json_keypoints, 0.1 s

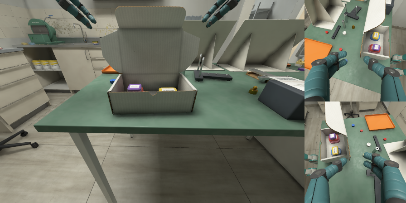R 637 -190 239, 15 65 -75, 99 -15 6, 40, tips 0 -29 145, 12 28 146, -12 28 146. L 621 203 235, 18 -64 -75, -97 -22 -5, 40, tips 0 29 145, 12 -28 147, -12 -28 146. Base. Head 0 32. Camera 198 0 200, 85 0 -52, 0 -100 0
{"right": {"points": [619.2, -268.2, 328.7, 607.4, -185.8, 237.1, 666.2, -194.9, 240.9], "thumb": [0.0, -29.0, 144.9], "index": [11.5, 27.7, 146.5], "middle": [-11.5, 27.9, 146.4]}, "left": {"points": [598.9, 278.9, 324.6, 591.4, 196.0, 233.2, 649.8, 209.0, 236.2], "thumb": [0.0, 29.0, 145.3], "index": [11.5, -28.0, 146.5], "middle": [-11.5, -28.2, 146.4]}, "base": [0.0, 0.0, 0.000], "head": [-0.002, 0.550]}

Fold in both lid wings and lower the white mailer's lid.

{"right": {"points": [612.6, -250.8, 309.6, 601.7, -168.6, 218.0, 660.3, -177.6, 222.2], "thumb": [0.0, -29.1, 144.8], "index": [11.5, 27.9, 146.4], "middle": [-11.5, 28.0, 146.3]}, "left": {"points": [594.7, 261.2, 306.5, 587.7, 178.2, 215.1, 646.3, 191.3, 218.5], "thumb": [0.0, 29.7, 146.0], "index": [11.5, -28.6, 147.1], "middle": [-11.5, -28.2, 146.7]}, "head": [0.000, 0.550]}
